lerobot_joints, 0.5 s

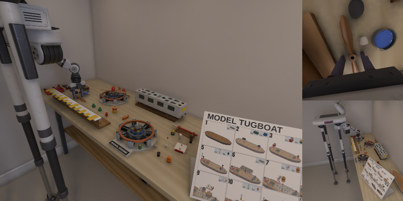R joints -102 100 123 130 103 58 64, 478 241 14, 0 0 -100, 100 -5 0, 46. Torso joints 666. Base. Camera -41 -804 501, 75 52 -41, 60 -80 8
{"j1.pos": -101.9, "j2.pos": 100.5, "j3.pos": 122.7, "j4.pos": 129.6, "j5.pos": 103.3, "j6.pos": 58.1, "j7.pos": 64.3, "grip.pos": 42, "t1.pos": 665.8, "forward.pos": 0.0, "left.pos": 0.0, "turn_left.pos": 0.0}

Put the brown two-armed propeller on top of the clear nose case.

{"j1.pos": -101.9, "j2.pos": 100.5, "j3.pos": 122.6, "j4.pos": 129.6, "j5.pos": 103.2, "j6.pos": 58.1, "j7.pos": 64.3, "grip.pos": 14, "t1.pos": 665.9, "forward.pos": -0.1, "left.pos": 0.0, "turn_left.pos": 0.0}
